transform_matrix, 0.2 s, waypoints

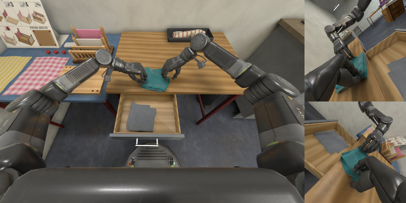R 532 -104 831, 2 2 -100, -12 99 2, 26, tips 15 26 125, 21 67 125, 4 67 125, -13 68 121, -27 70 109. L 506 55 833, 2 -35 -94, -3 94 -35, 0, tips 14 -34 125, 22 -48 125, 4 -50 126, -13 -47 121, -28 -48 109. Base. Head 0 54. Camera 120 0 1288, 49 0 -87, 0 -100 0
right matrix: -0.992 -0.121 0.017 0.532 -0.121 0.992 0.022 -0.104 -0.019 0.020 -1.000 0.831; gripper: 0.026; thumb: 0.015 0.026 0.125; index: 0.021 0.067 0.125; middle: 0.004 0.067 0.125; ring: -0.013 0.068 0.121; little: -0.027 0.070 0.109
left matrix: -0.999 -0.034 0.022 0.506 -0.039 0.935 -0.351 0.055 -0.009 -0.352 -0.936 0.833; gripper: 0.000; thumb: 0.014 -0.034 0.125; index: 0.022 -0.048 0.125; middle: 0.004 -0.050 0.126; ring: -0.013 -0.047 0.121; little: -0.028 -0.048 0.109
base: 0.000 0.000 0.000
head: 0.000 0.949

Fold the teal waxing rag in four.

right matrix: -0.992 -0.122 0.018 0.531 -0.122 0.992 0.022 -0.105 -0.021 0.020 -1.000 0.821; gripper: 0.027; middle: 0.004 0.067 0.126
left matrix: -0.999 -0.034 0.022 0.506 -0.039 0.935 -0.353 0.054 -0.009 -0.353 -0.936 0.833; thumb: 0.016 -0.053 0.119; index: 0.020 -0.040 0.122; middle: 0.004 -0.045 0.124; ring: -0.012 -0.047 0.121; little: -0.028 -0.049 0.109
